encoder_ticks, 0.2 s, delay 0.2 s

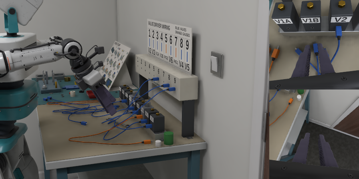R joints 133 77 -123 103 104 -67 -5, 512 -372 221, 44 25 -86, 49 -87 0, 23. L joints 74 78 -96 132 31 -75 93, 454 380 51, 58 28 -77, 44 -90 0, 20. Torso joints 377. Base. Camera 635 -1699 626, -3 97 -24, 100 2 -2
3563,2925,652,3224,3226,1283,1987,23,2887,2932,957,3554,2402,1191,3112,20,377,0,0,2048

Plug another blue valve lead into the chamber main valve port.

3564,2925,653,3224,3227,1281,1988,23,2927,2894,900,3480,2403,1226,3125,23,376,0,0,2048
